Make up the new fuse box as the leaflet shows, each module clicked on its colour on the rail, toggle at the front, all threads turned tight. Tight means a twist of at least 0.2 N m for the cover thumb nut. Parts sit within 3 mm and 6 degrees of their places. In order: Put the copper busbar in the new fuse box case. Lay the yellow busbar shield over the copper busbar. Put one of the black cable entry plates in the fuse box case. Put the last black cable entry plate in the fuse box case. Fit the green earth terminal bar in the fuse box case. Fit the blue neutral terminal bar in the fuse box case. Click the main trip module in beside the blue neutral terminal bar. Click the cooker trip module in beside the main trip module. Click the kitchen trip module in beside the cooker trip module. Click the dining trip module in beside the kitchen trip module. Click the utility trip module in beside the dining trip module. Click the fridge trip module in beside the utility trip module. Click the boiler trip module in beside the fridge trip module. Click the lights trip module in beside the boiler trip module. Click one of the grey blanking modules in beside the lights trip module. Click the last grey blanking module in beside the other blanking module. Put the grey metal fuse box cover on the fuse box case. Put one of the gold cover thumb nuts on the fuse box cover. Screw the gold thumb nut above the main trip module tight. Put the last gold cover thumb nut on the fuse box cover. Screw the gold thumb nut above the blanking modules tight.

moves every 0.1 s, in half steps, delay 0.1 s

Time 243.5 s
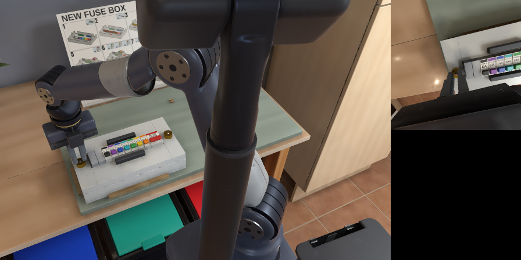C544 R432679406501600499586500551011e499578377

R502500499500382500500
R502498499500384500500
R504498501500384500500
R504498501498384499500
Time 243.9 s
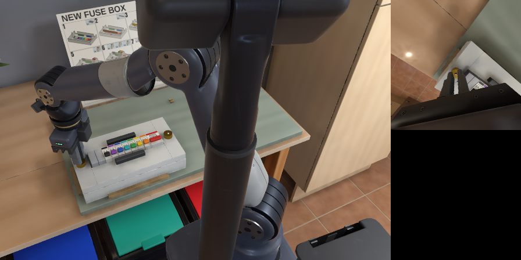C544 R432679406501600499516501599011e499578377

R502500501498386499500
R502500501499386502500
R502500499499384502500
R502498499499384502500
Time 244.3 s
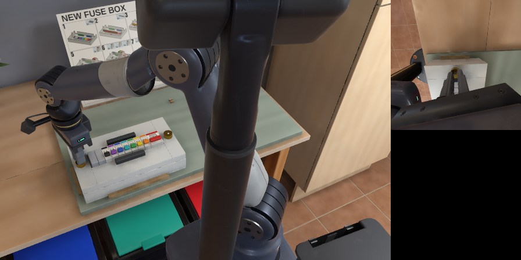C544 R432679406501600499435501576011e499578377

R502498501500382500500
R504498501500382500500
R502500501499384502500
R502500501499384502500
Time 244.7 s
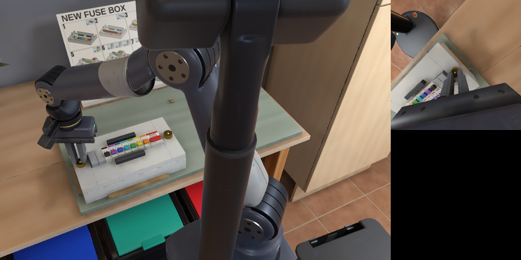C544 R432679406501600499400501498011e499578377

R502498501500384500500
R502502499500410500500
R502510499499456502500
R504512499500514500500
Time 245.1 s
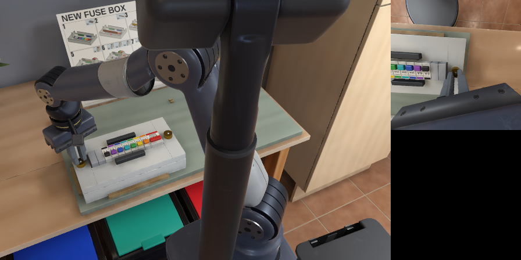C544 R431680406501600499435500424011e499578377

R504508501500570500500
R504508501500602500500
R504508501500612500500
R504508499499614498500
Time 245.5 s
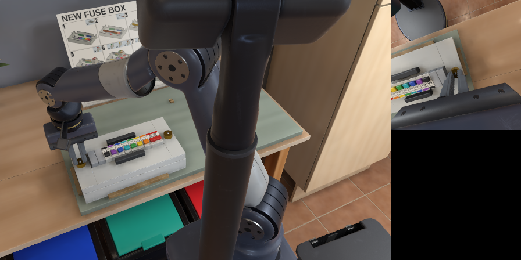C544 R432680406500600499406500467011e499578377

R502508499499614498500
R502508499500612500500
R504508501500612500500
R504508501501614498500
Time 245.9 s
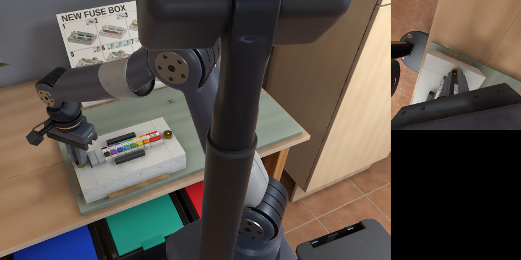C544 R431680406500600499412500548011e499578377

R504508499499614498500
R503508497500614500500
R504508501500612500500
R504508501498614499500
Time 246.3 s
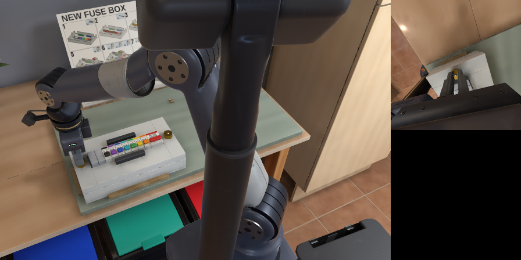C544 R431680405500600499476501597011e499578377

R502508501498614499500
R504508499501614498500
R505508497501612498500
R505508497500614500500
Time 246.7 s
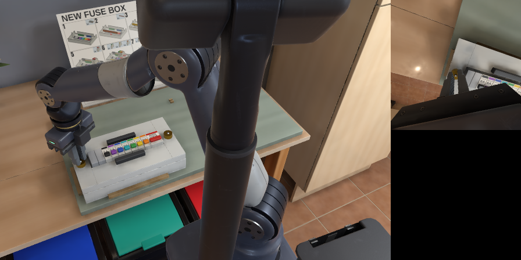C544 R432680406501600499557500582011e499579377

R502508501500612500500
R501508502500612500500
R501508502500612500500
R503508503500610500500
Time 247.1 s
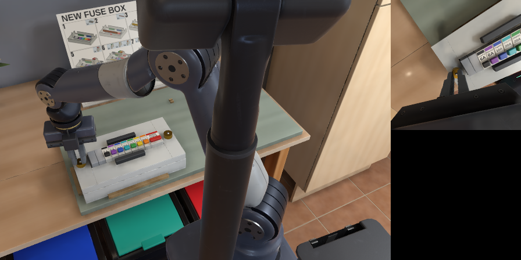C544 R431680405500600499599500512011e499578377

R504508501498612499500
R504508499498588499500
R505508497501544498500
R505508497
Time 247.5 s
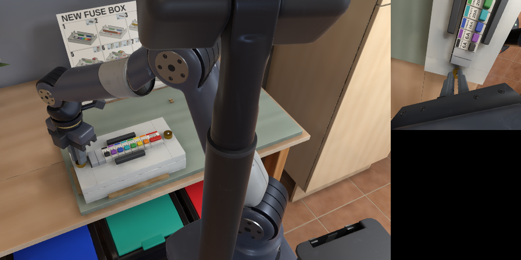C544 R431680406500600499584499446011e499579378

hold
hold
R502502499
R502496499498500499518
R502494499
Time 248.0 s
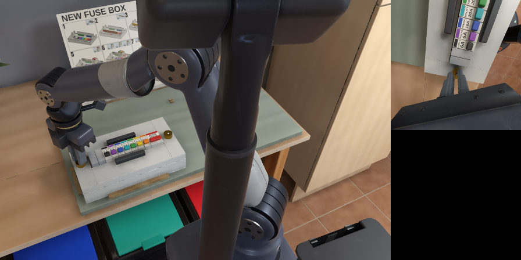C544 R431680406501600499583499445011e499579377

hold
hold
R504500499
R504506499
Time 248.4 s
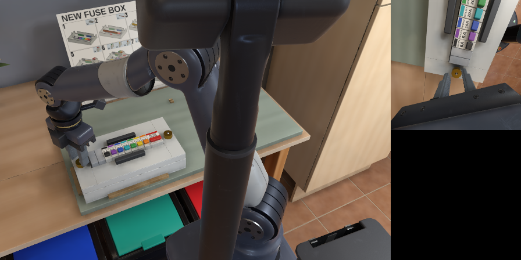C544 R432679406501600499583498445029e499578377

R502514501
R502514501
R502508501
R502502501
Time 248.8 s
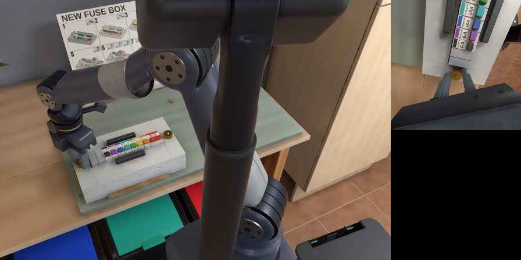C544 R432682406501600499583498445029e498579378

R502500501500500500471
hold
hold
hold
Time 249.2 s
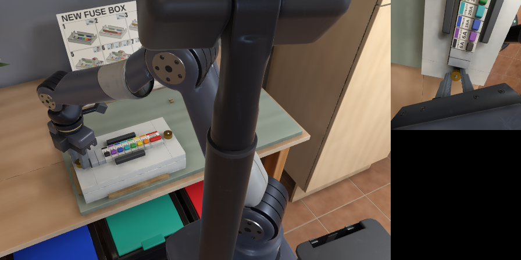C544 R432682406501600499583498445024e498579378

R500498500501506502500
R500498500501540502500
R500498500500576500500
R499498502500594500500
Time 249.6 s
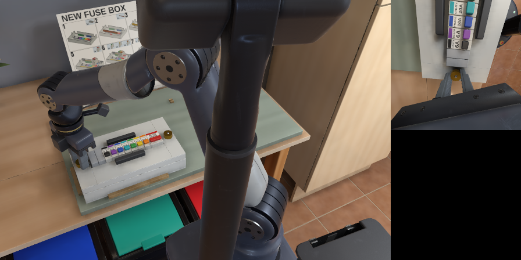C544 R432682405501600499570499429023e498579378

R501498502500590500500
R501498502500558500500
R501498502500524500500
hold
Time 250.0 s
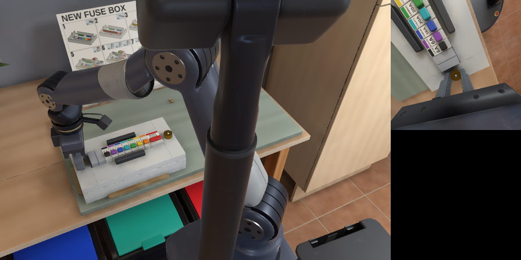C544 R432682405501600498528498404024e498579378

hold
R501498502502520501500
R501498502502538501500
R501498502500528500500
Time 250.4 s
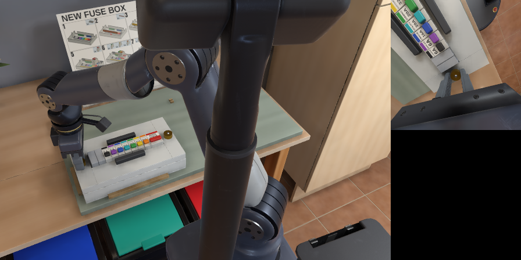C544 R432682405501600499520499402024e498579378

R501498502500510500500
hold
hold
R501498502500520500500
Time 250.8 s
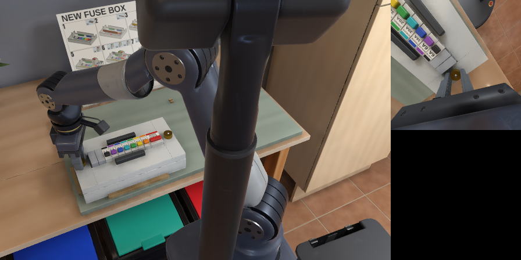C544 R432682405501600499507499400023e498579378

R501498502500536500500
R503498503500528500500
hold
hold
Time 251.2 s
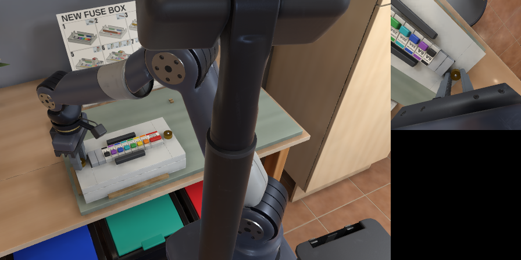C544 R432682405501600498491499400023e498579378

R502498501502502501510
R502498501502502501505
hold
R504500501
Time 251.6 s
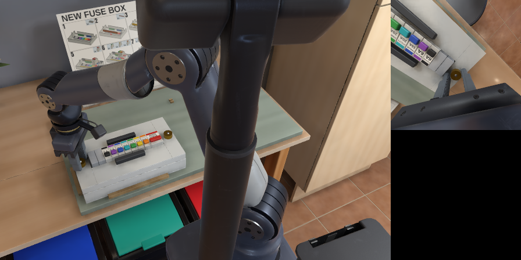C544 R432682406501600499489499401028e498579378

R502496501
R502470501
R504442499500500500532
R516414494
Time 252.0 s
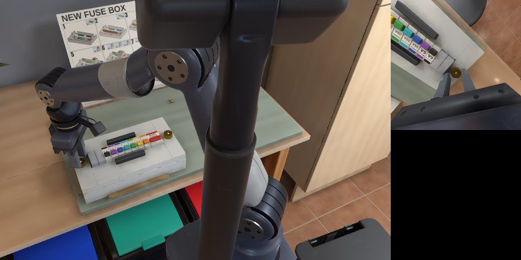C544 R432678406501600499489499401029e499578377

R526400491
R526414491
R517440492
R509470496
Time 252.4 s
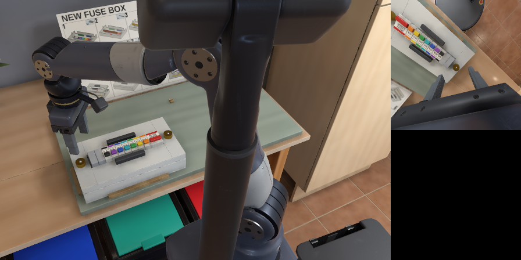C544 R435661404500600499489499401060e509574373

hold
hold
hold
hold
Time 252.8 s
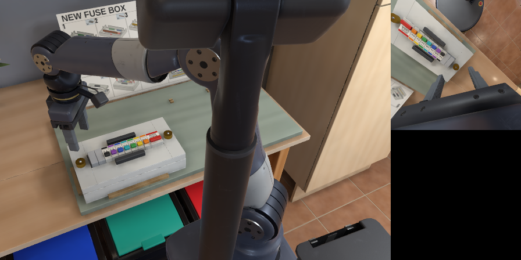C544 R436657404501600499489499401060e510573372

hold
hold
hold
hold
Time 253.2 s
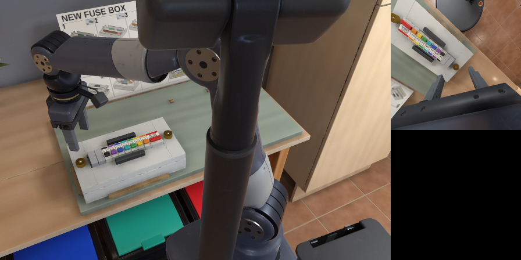C544 R436657404501600499489499401060e510573372

hold
hold
hold
hold
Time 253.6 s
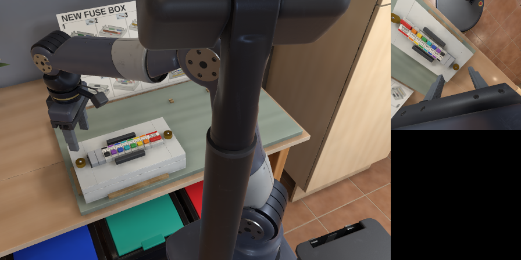C544 R436657404501600499489499401060e510573372

done
